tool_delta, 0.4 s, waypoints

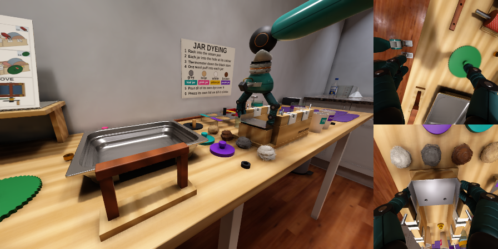R 245 115 467, 10 99 10, -52 -4 85, 93, tips 0 -57 146, 12 53 146, -12 53 146. L -299 57 64, -15 99 -7, -74 -6 67, 114, tips 0 66 146, 12 -65 146, -12 -65 146. Base. Head -46 17. Camera 1081, 0 30 96, 100 0 0

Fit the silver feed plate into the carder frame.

R501500506500500500485t500538496i500469498m500472498 L500500500500500500501t500500500i500499500m500499500 B500500500
